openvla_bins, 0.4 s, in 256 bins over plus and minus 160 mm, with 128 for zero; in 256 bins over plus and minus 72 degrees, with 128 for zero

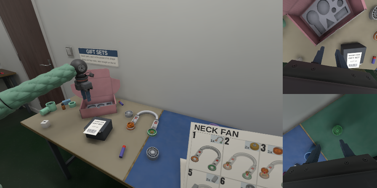R 987 270 448, 0 89 46, 76 30 -58, 62. L -355 29 774, 0 89 46, 84 25 -48, 36. Base. Camera 551, 0 -89 -46

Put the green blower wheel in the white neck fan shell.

158 161 135 128 130 129 143 128 128 128 128 128 128 84 128 128 128
